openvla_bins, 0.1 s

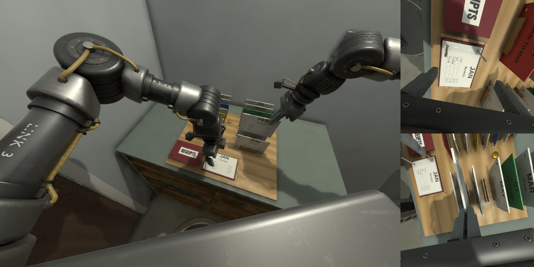R 297 -52 556, -29 52 80, 33 -73 59, 3. L 67 76 578, 20 50 85, 33 -84 42, 110. Base. Camera 611, 0 -63 -78

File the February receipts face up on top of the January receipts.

122 128 124 119 126 130 0 128 123 123 141 132 125 255 128 128 128
